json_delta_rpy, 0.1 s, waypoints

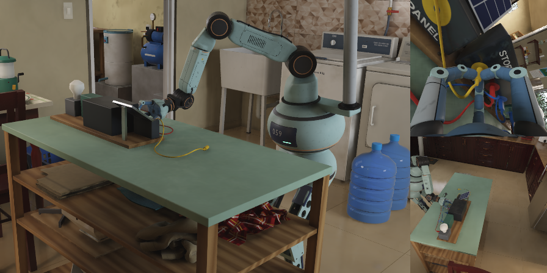R 585 -310 55, 98 5 -19, 14 -86 49, 8, tips 0 -11 132, 10 6 130, -10 7 132. Base. Camera 1652 1353 565, -63 -73 -28, -76 65 3

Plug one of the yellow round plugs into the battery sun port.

{"arm": {"position": {"x": 2.2, "y": 0.2, "z": 0.0}, "rotation": {"roll": -0.1, "pitch": -0.2, "yaw": 0.1}, "grip": 0.10, "thumb": {"thumb_x": 0.0, "thumb_y": 22.0, "thumb_z": -17.8}, "index": {"index_x": -23.8, "index_y": -14.1, "index_z": -24.1}, "middle": {"middle_x": 27.4, "middle_y": -16.9, "middle_z": -28.9}}, "base": {"forward": 0.2, "left": -0.3, "turn_left": 0.0}}
